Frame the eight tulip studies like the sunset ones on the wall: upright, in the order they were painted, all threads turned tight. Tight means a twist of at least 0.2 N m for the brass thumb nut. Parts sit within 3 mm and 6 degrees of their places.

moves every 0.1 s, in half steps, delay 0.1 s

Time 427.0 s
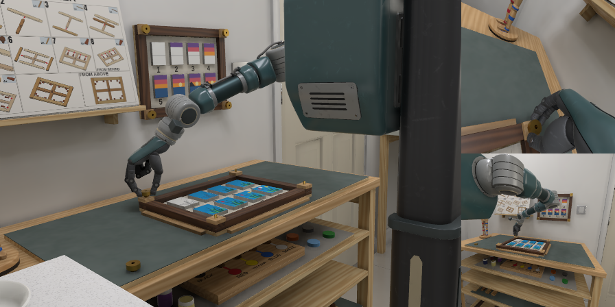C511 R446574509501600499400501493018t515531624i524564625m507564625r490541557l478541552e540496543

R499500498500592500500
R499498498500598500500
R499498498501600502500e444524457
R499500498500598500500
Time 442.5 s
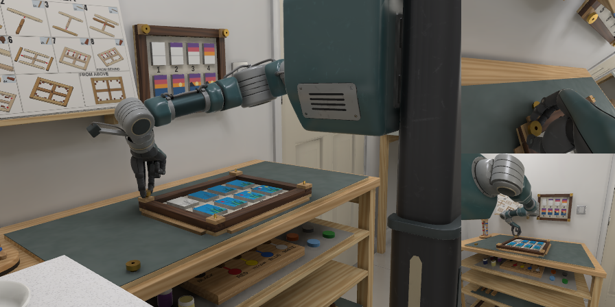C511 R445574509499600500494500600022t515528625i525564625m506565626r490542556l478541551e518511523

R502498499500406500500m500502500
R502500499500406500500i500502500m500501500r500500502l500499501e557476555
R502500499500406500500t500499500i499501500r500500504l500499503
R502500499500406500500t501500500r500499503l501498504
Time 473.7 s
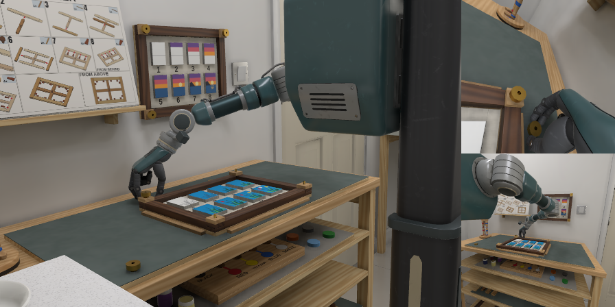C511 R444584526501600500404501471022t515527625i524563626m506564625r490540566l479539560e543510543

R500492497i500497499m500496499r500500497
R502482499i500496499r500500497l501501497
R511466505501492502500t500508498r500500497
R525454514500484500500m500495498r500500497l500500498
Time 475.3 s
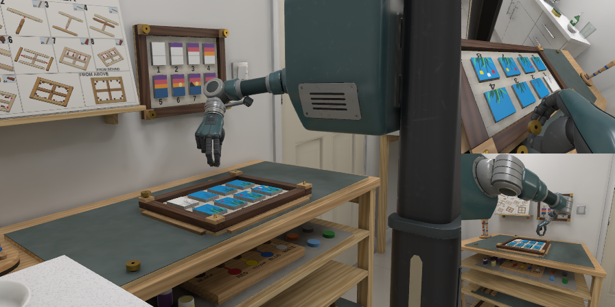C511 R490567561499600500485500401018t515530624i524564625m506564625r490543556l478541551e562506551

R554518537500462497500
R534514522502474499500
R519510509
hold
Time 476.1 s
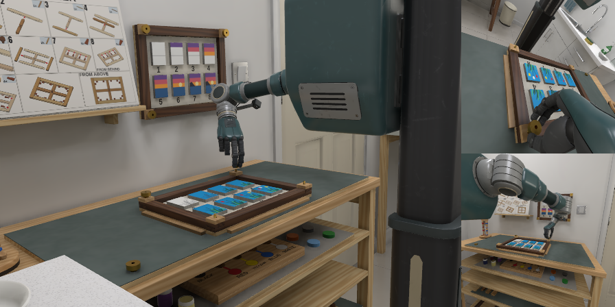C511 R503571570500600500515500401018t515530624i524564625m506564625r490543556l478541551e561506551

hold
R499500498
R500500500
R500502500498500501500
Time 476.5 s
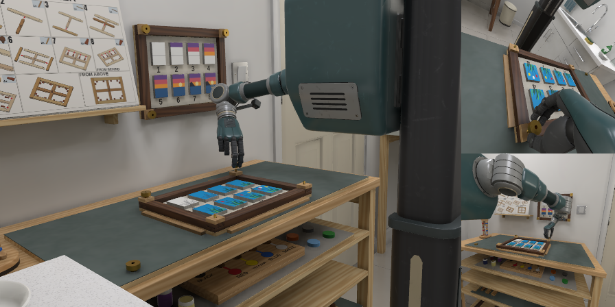C511 R503571570500600500515500401018t515530624i524564625m506564625r490543556l478541551e560506550

R500502497
R500504497t499510497
R500506497
R500508497
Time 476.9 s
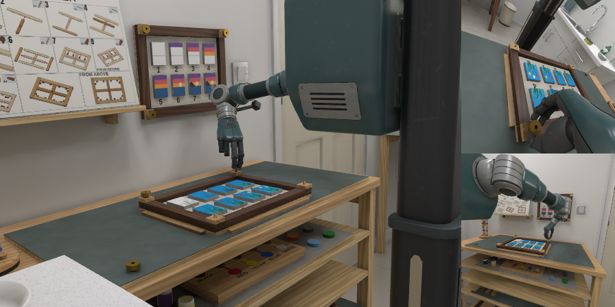C511 R503572571500600499515499401018t515530624i524564625m506564625r490543556l478541551e560506550

R499508496
hold
R500500497
hold
hold
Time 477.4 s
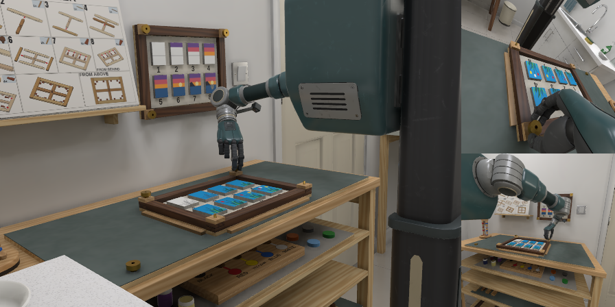C511 R503574571500600499515499401018t514530624i524564625m506564625r490543556l478541551e559507550

R500500497502538499500t501514496i499493498m500491496
R500500497502578499500t501515496
R502498496501596502500i499492497e601504516
R502498496501598502500
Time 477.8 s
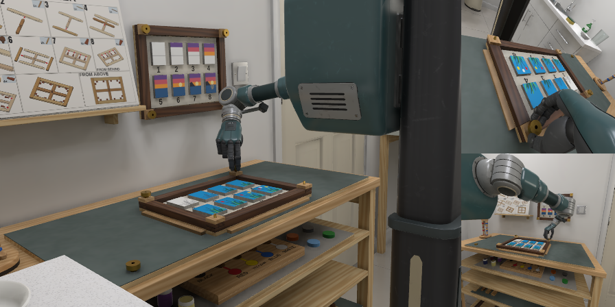C511 R503574570501600500480500402018t514530624i524563625m506563625r490543556l478541551e566508551

R500498497500598500500
R500498497498598501500e596492499
R500498497500598503500
R500498497501596502500
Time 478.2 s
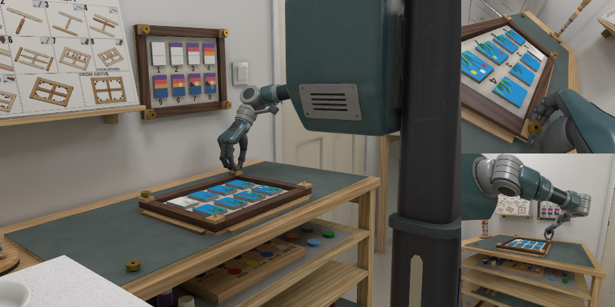C511 R503574570501600500422501438018t514530624i524563625m506563625r490543556l478541551e587507553

R500498497501586502500
R500498497500578503500e545474494
R500498497498572501500
R500498497500568500500
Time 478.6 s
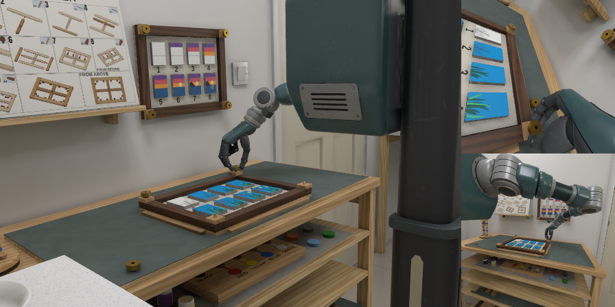C511 R503574570500600500400500494018t514530624i524563625m506563625r490543556l478541551e601503551

R500500497500566500500
R500500497500568500500
R500498497500570500500t502516495
R500498497500574500500
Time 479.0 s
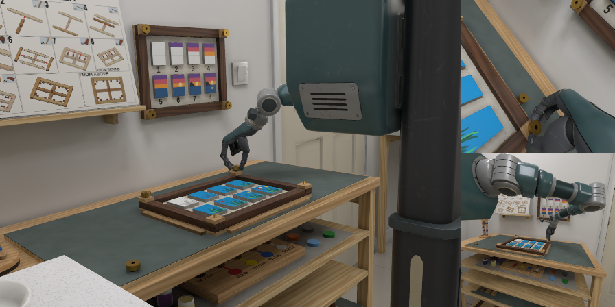C511 R503574570501600500409501540018t514530624i524563625m506563625r490543556l478541551e604500551

R500498497500582500500
R500500497500592500500
R499500498501596502500
R499498498501598502500
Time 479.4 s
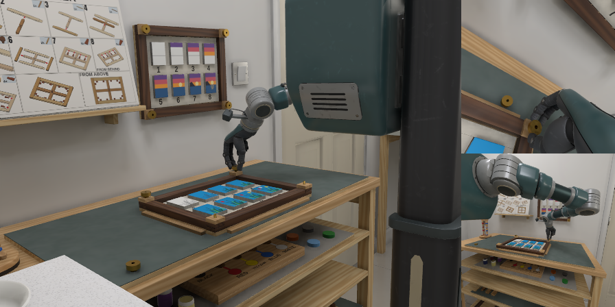C511 R503574570500600499448501585018t514531624i524563625m506563625r490543556l478541551e599505551

R499498498500598500500
R500498500499598498500e416526500
R502498499499598498500
R502498499499598498500
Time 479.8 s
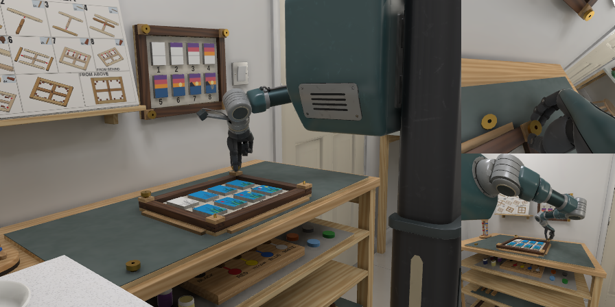C511 R503574570499600500516501599018t514530624i524563625m506563625r490543556l478541551e583511552

R502498499499598498500e421522486
R500500497499596498500e420498489
R500498497502588499500e431478493
R500498497502576499500e445470496
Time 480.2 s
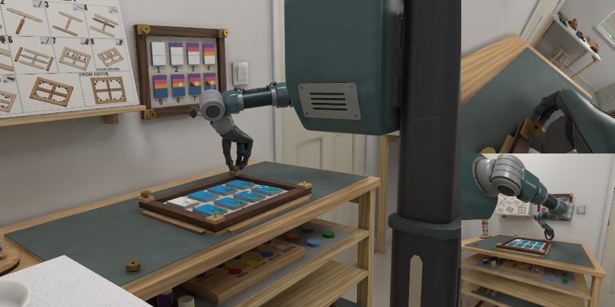C511 R502574570499600500575501566018t514530624i524563625m506563625r490543556l478541551e567515550

R500498497500550500500e462472498
R500498497500522500500
hold
hold
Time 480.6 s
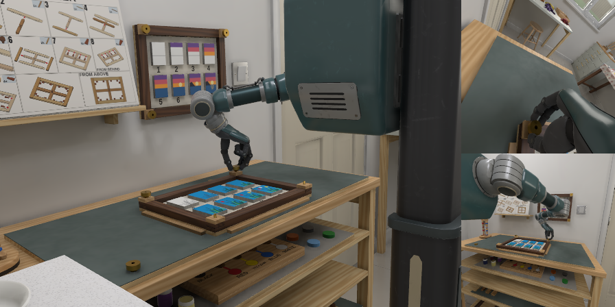C511 R503574570500600500592500540018t514530624i524563625m506563625r490543556l478541551e559510549

R500498497500484500500t503514496i498494499
R500498497500466500500t501507499i499497500m500496499
R502496499500438500500t499500500i501500500m500501500
R502498499500414500500t498499500i501501499
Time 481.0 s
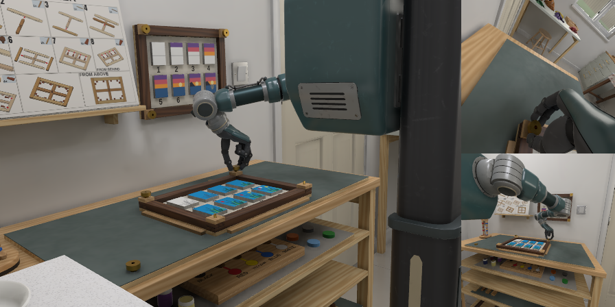C511 R503574570500600500584500555019t516529625i524564625m506563625r490543556l478541551e561509550

R500498497501402502500t499499500m500502500e569476517
R502498496501398502500t499498500i500503500m500502500
R500498497502398499500t499498499i500503500m500503500e580472511
R500498497502398499500i500502500
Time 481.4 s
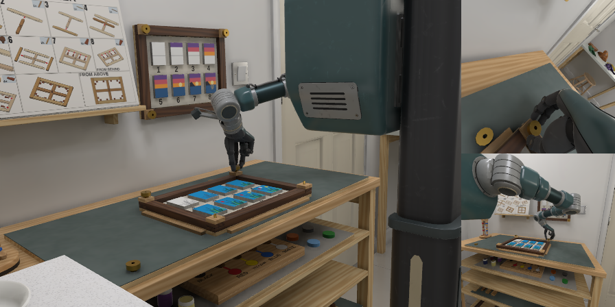C511 R503574570500600500527500596024t515527625i525566625m506566625r490543556l478541551e574505553

R500498497500398500500i499500500
R500500497500398500500t500499500i499500500r500498504l500499502e586478496
R500500497500398500500i499501500m500501500r500499503l501498505
R500498497500400503500i500501500r500498506l500499504
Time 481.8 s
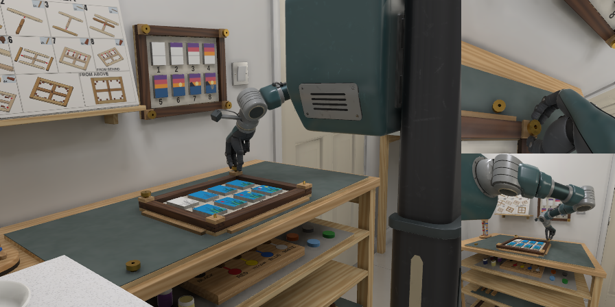C511 R503574570501600500455501590027t514525624i524567624m506567625r490542558l478541552e591500553

R502498499500412503500t501500500i500501501r500499504e549480492
R500498500498424501500i500501501r500500504l500500502e525470497
R497496500500430500500r500500502
R498498501501436502500r500500502l501500502
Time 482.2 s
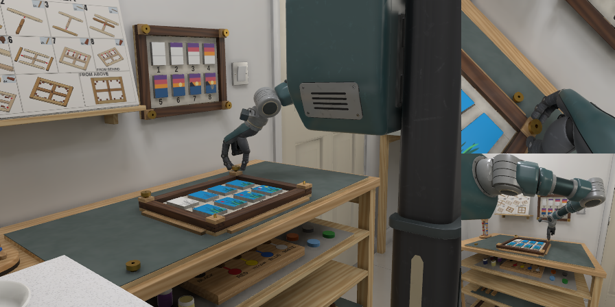C511 R503574570501600499412501547028t515525624i524568625m506568625r490541563l478540557e601495552

R500498500501442502500r500500502
R500498500500444500500r500500502l500500502
R500498497500440500500r500499501e493526500
R499498496500434500500r500499501e493548498
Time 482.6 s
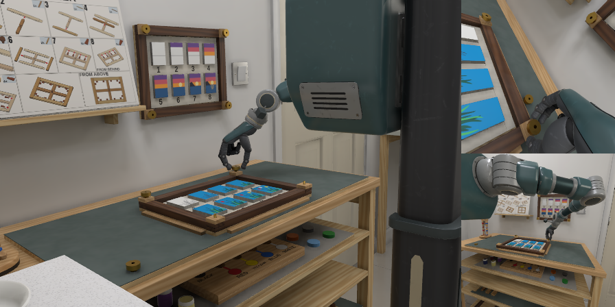C511 R503574570501600500400501506028t515525624i524568625m506568625r490541566l478540559e600493552

R501498494501430502500l501499501e483564497
R499500496500420500500
R500500497500408500500
R498498497500400500500
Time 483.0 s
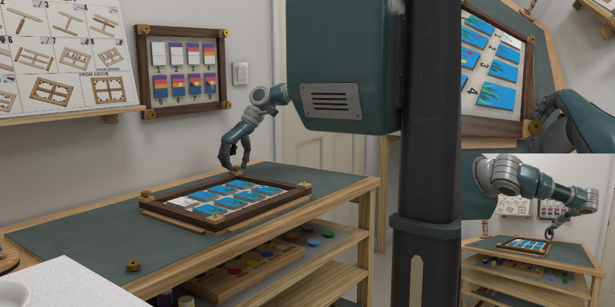C511 R503574570501600500411500454028t515525624i524568625m506568625r490540566l479539560e596504552

R499498496501398502500
R499498496502396499500
R500498497502396499500e383496492
R499498498502404499500
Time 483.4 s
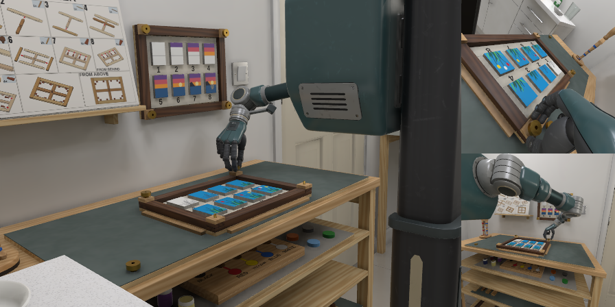C511 R503574570500600499465499406028t515525624i524568625m506568625r490540566l479539560e577508553

R502498499503418498500
R502498499503444498500
R502496499502474499500
R502498499502492499500
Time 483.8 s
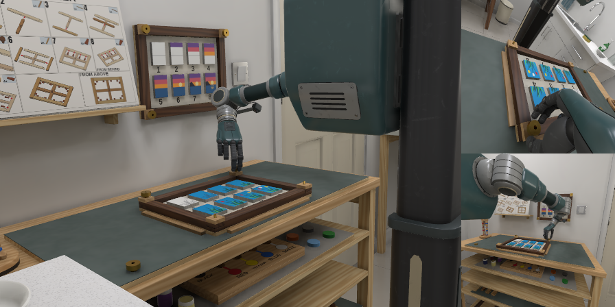C511 R502574570500600499514499401028t515525624i524568625m506568625r490540566l479539560e560507550

Re489492498
R500498497
hold
Ri500499500
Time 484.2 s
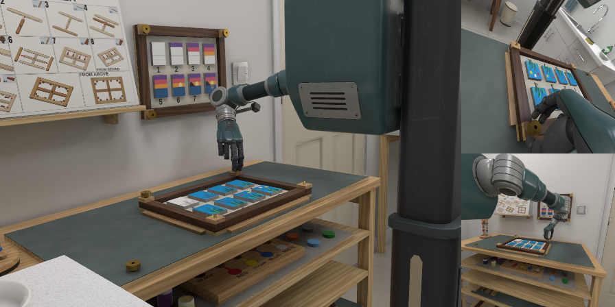C511 R503574570500600500516500401028t515525624i524568625m506568625r490540566l479539560e559505550

Rt500504500i500495500m501496500
Ri500495500
Rt500504500i500494500m500496500
Rt500503500i500499499m500495500
Rt500501500i500498499m500499500
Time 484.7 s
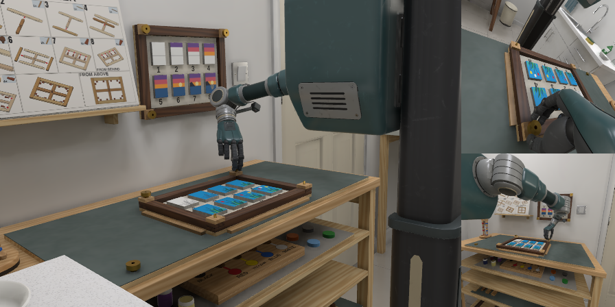C511 R503574570500600500516500401021t515528624i524564626m506564625r490540566l479539560e559505550

Rt500507498i499495498m500497498r500500498l500501498
Rt501511497i499493499m499495498r500500497l501500497
Rr500500497l501500497
R500500497500526500500i499493498r500500497l501500497
R500500497500564500500m500495498r500500497
R502500496500590500500t501511497i498493498r500500497l500500498
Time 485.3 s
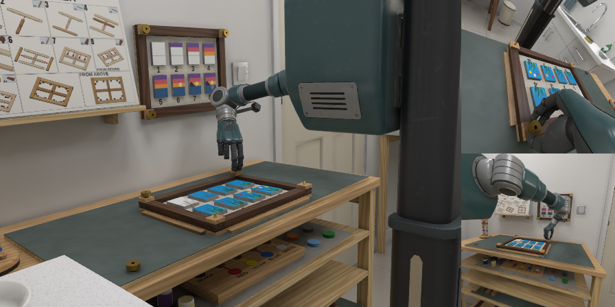C511 R503574570500600500510500400018t515530624i524563626m506563625r490540563l479539556e560506550

R502500496500600500500t501513497i498492498m500494498r500500497l500500498e604500513
R500500497500600500500t502515496i498491498l500500498
R500500497501600502500t502516495m500493497r500501497l500501498
R500500497501600502500i499491497l500501498
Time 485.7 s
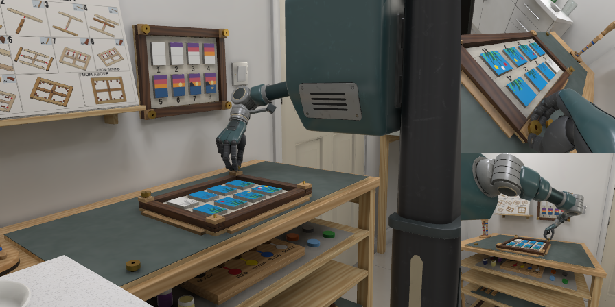C511 R503574570501600500445501417018t514530624i524563626m506563625r491540559l479539554e580506553

R500500497500600500500e584478493
R500500497498592501500r499501499l500501499
R500500497500580503500
R500500497501570502500t503513496i498492498m500494498r500501499l500501499
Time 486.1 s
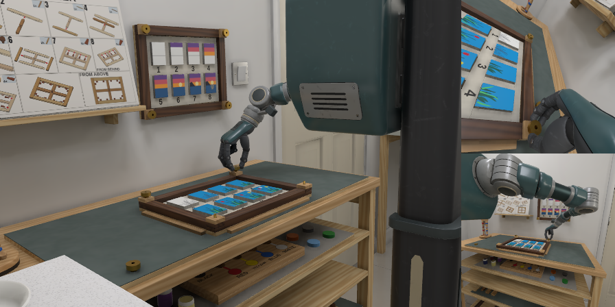C511 R503574570501600499404501472017t514530624i524562625m506563625r490541557l479541552e598502552

R500500497500566500500t502512497i498493498m500495498r500502499
R502500496499564498500t502511497
R502500496500564500500t502510497i499493498m500496498
R502500496500566500500t502513497i499492498m500494498
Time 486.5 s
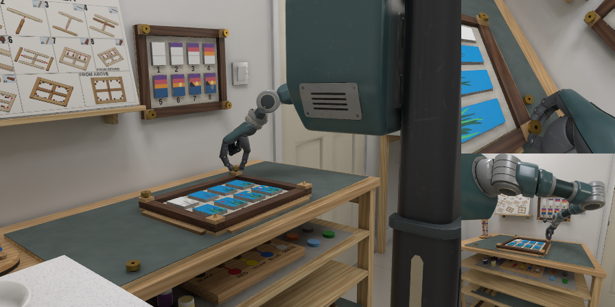C511 R503574570500600499402501520018t514530624i524563626m506564625r490543556l478542551e603499551

R500500497500570500500t503514496m500493498
R500500497500576500500t503515496i498490497m500492497
R500500497500586500500
R499500498500594500500
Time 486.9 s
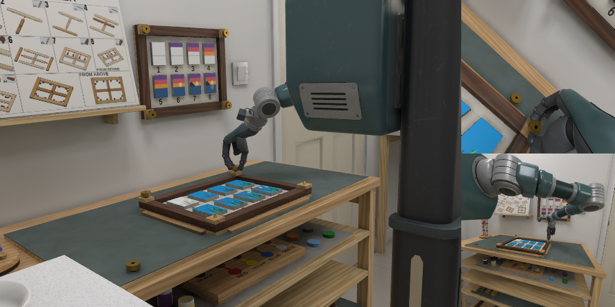C511 R503574570500600499423500564017t515531624i525563626m506564625r490543556l478542551e602501551

R499500498499600498500e430520509
R500500497499602498500
R500500497500602497500
R500500497500600497500
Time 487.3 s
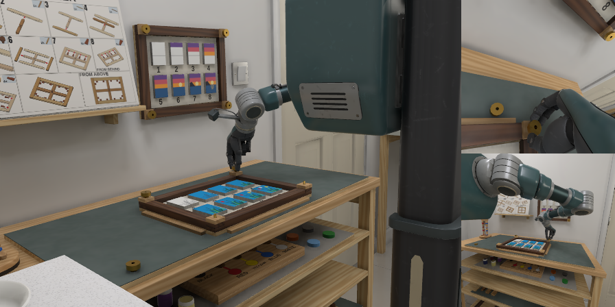C511 R503574570499600499482501598017t515530624i524563626m506563625r490543556l478542551e589506553

R500500497499590498500e421522493
R500500497500576500500
R500500497502550499500
Rt502511497i498493498m500496499
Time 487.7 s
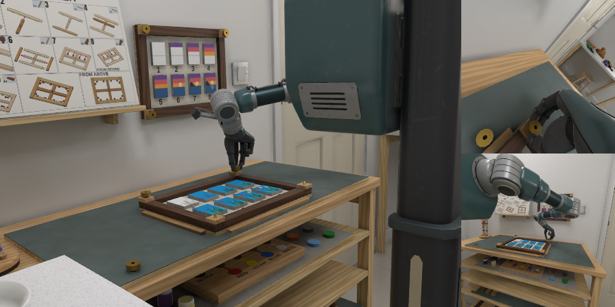C511 R503574570499600500545501589018t515530624i524562626m506563625r490543556l478542551e573511552

hold
Rt502512496m500495498
Rt502512497m500496498
R500500497500490500500t501505499i499497499m500498499
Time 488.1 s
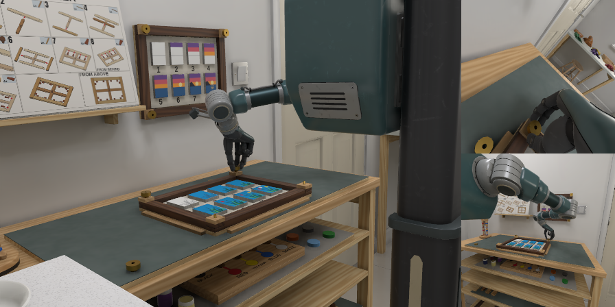C511 R503574570499600500553500585018t515529624i524563626m506563625r490543556l478542551e571512551

R500500497500474500500t500499500i500501500m500501500
R500500497500448500500i500501500m500501500
R500500497500422500500t499498500i500502500m500502500e561474510
R500498497500408500500t499498500i500502500m500503500
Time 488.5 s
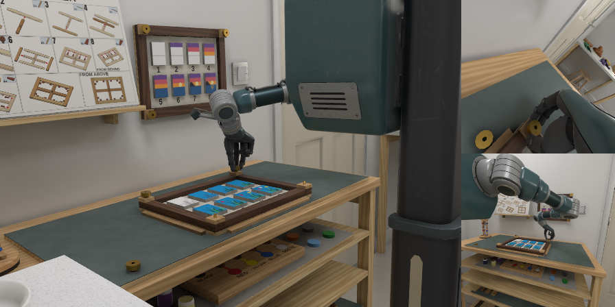C511 R503574570500600500536500593021t516528624i524564626m506564625r490543556l478542551e575510552

R500496497500404500500t499497500i500503500m500504500
R500498497501404502500t500498500m500503500
R500498497501402502500i500503500r500499502l500499501
R500498497500402500500r500498506l500498505e564474493
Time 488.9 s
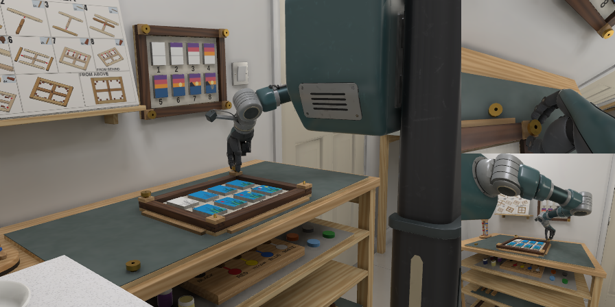C511 R503574570500600500469500595027t515525624i524567626m506568625r490543556l478542551e592505553

R499496498498404501500i500501499r500499505l500499504
R499496498500414503500l501498503e532468496
R500498500500428503500r500500502l501499504
R500496500501436502500r500500502
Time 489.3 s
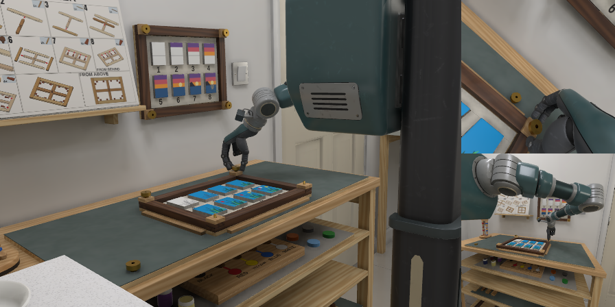C511 R503575569501600499416501555029t515525624i524569625m506568625r490541561l478540555e602500551

R500498500500438500500r500500502l500501503
R500498500500438500500r500500502l500500502
R499498498501436502500r500500502
R499498498500430500500e483532500
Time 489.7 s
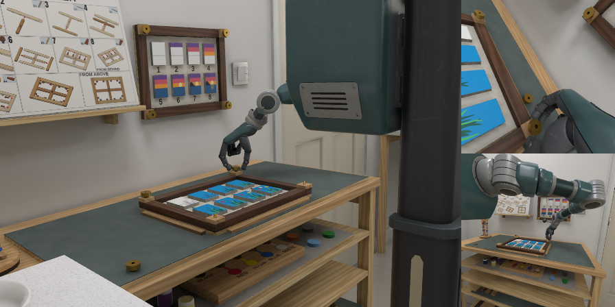C511 R503574570501600499401501512029t515525624i524569625m506568625r490541564l479539559e602497552

R499498496500422500500r500499501
R498500494500414500500r500499501
R499498496501408502500
R499498496500404500500
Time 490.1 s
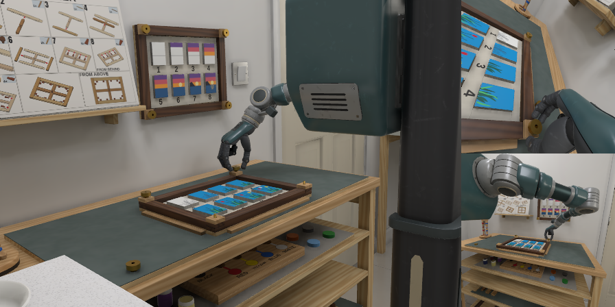C511 R503574570501600500409501459029t515525624i524569625m506568625r490540566l479539560e595504552

R500498497500404500500
R498498497500404500500
R500498497502402499500e393496492
R500498497502408499500
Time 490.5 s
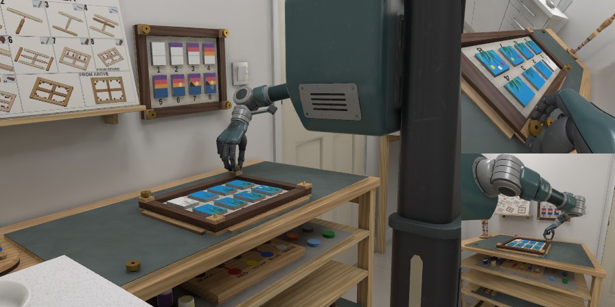C511 R503574570500600499455499410029t515525624i524569625m506568625r490540566l479539560e577508553

R500496497502420499500
R500498497503440498500e433492487
R502498499503468498500
hold
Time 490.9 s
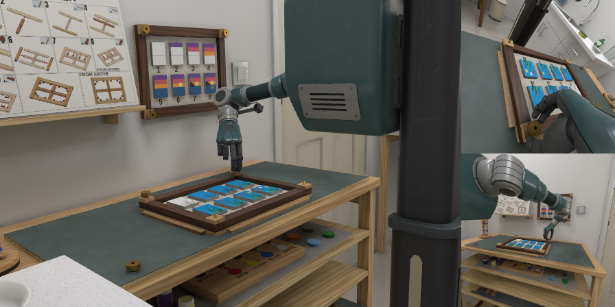C511 R503574570500600499511499401029t515525624i524569625m506568625r490540566l479539560e560506550

hold
hold
Rt500505500i500497500m500496500
hold
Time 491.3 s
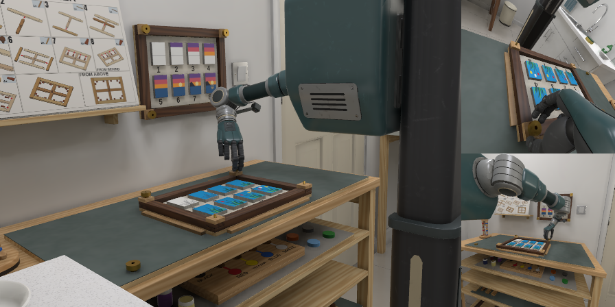C511 R503574570501600500515500401029t515525624i524569625m506568625r490540566l479539560e559506550

Rt500505500i500497500m500496500
Rt500499500i500497500m500496500
Ri500497501m500501501
Ri500497501m500501500
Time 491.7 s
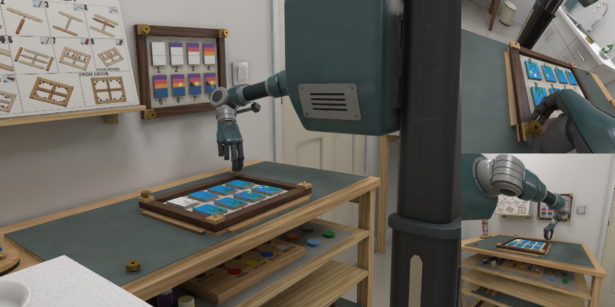C511 R503574570501600500515500401022t515528625i524565625m507564625r490540566l479539560e559506550

Ri500495500
Rt500503499i499498499m500498499
Rt500508498i499496498m500495498r500500499l500501498
Rt500508498r500500497l501500497
R500500497501518502500t500508499i499495499l501501497
R500500497501556502500t501509498i499494499m499495499r500500497l501501497
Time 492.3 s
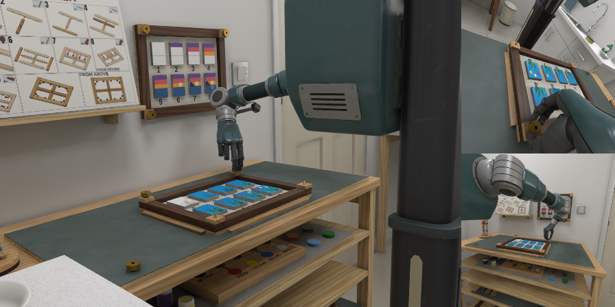C511 R503574570501600500515500401020t515529624i524563625m507564625r490540565l479539558e559506550

R503498498500586500500t501511497i499493498r500500497
R502498499500598500500t501512496i499492497m500494498r500500497l500500498e594500513
R502500499500600500500t502514496m500493497r500500497l500500498
R502498499500600503500t503515496i498491497m500492497l500500498
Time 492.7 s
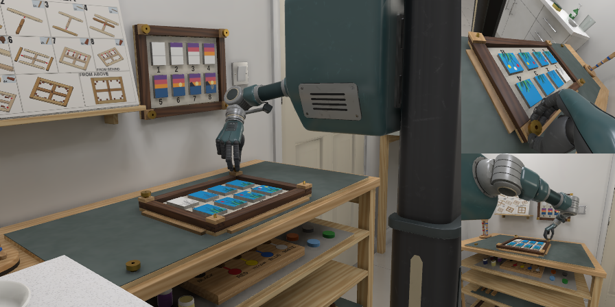C511 R503574570501600501464501407018t514530624i524563625m506564625r490540561l479540555e574506553

R502498499500600503500r500501497l500501498e598486498
R502498499500600500500l500501498
R502498499500596500500
R500498497501582502500r499501499l500501499
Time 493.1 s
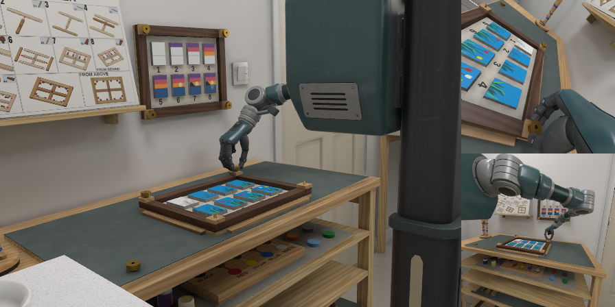C511 R503574570501600499411501454018t515530624i524563625m506563625r490541557l479541552e594503553

R500500497501572502500
R502500499500566500500
R502500496500564500500t502509497i499493498m500495498r500501499
R502500496500562500500t502510497m500494498
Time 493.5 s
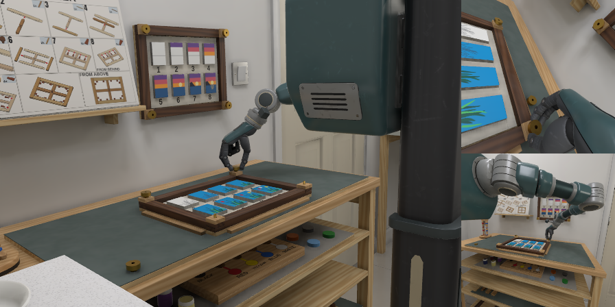C511 R503574570501600499400501507018t515530624i524563625m506563625r490542557l478542551e602499551

R502500496500564500500r500501499
R500500497500570500500t502512497i498492498
R500500497500576500500t502513496i498491497m499492497
R500500497500584500500t503515496
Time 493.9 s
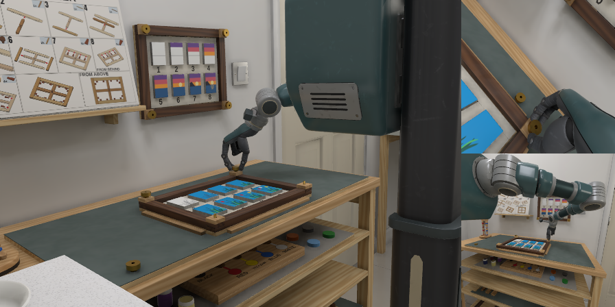C511 R503574570500600499414501551018t515530624i524563625m506564625r490543556l478542551e603500551

R500500497502594499500t503513496m500493497
R500500497502598499500t502511497i498492498m500494498e434522508
R500500497500600500500t501510497i498493498m500495498
R500498497500600500500t501511497i498492498
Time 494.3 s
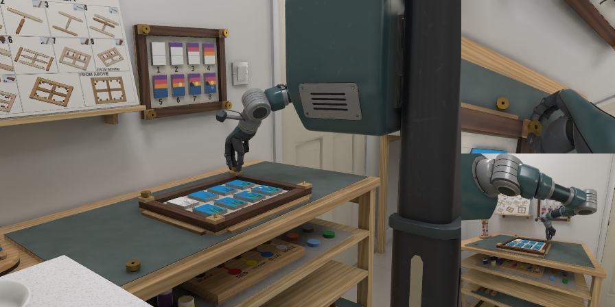C511 R503574570499600500462500592018t516530624i524563625m506563625r490543556l478542551e594505552

R502500499499600498500t501510497i499493498e414524498
R502500499499592498500t501512497
R500498497499582498500t501511497i499494498
R500498497502556499500
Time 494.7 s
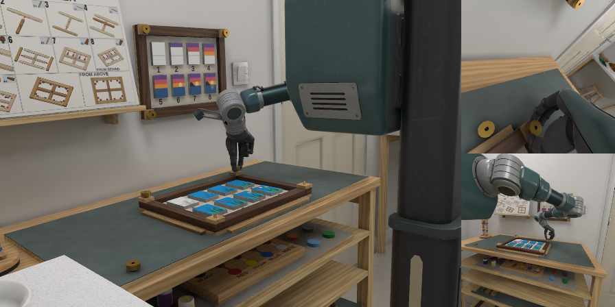C511 R503574570499600499531501595018t515529624i524562625m506562625r490543556l478542551e577510552

R500498497502526499500
hold
hold
R500498497500484500500t501508498i499496499m500497499
